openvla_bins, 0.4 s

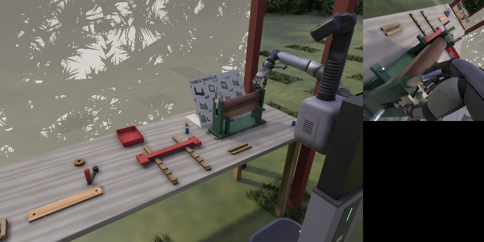R 475 -203 1499, 2 88 48, -84 28 -47, 44, tips 13 10 104, 18 67 105, 3 67 105, -11 68 102. Base. Camera 771, -3 -88 -47

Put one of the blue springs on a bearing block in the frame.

133 79 90 128 128 128 140 128 128 128 128 128 128 128 128 128 128 128 128 128 128 128
